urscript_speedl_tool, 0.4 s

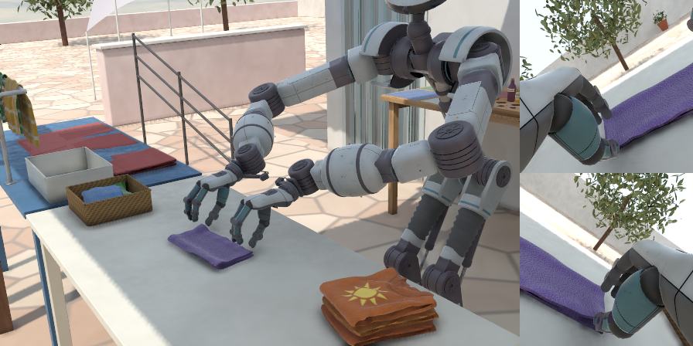R -214 696 1786, -39 87 -30, -69 -49 -53, 36, tips 21 30 153, 30 86 154, 6 86 155. L -77 698 1614, -39 87 -29, 70 49 52, 37, tips 21 -29 153, 30 -86 155, 6 -86 154. Base. Camera 747, -2 30 95, 100 5 0

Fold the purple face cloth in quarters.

speedl(in_tool([-0.001, -0.003, -0.002, 0.00, 0.00, 0.00]), a=5) # right
rq_move(176) # right
set_thumb([0.000, 0.000, 0.000]) # right
set_index([0.000, 0.000, 0.000]) # right
set_middle([0.000, 0.000, 0.000]) # right
speedl(in_tool([0.000, 0.002, -0.003, 0.00, 0.00, 0.00]), a=5) # left
rq_move(176) # left
set_thumb([0.000, 0.000, 0.000]) # left
set_index([0.000, 0.000, 0.000]) # left
set_middle([0.000, 0.000, 0.000]) # left
set_base([0.000, 0.000, 0.000])
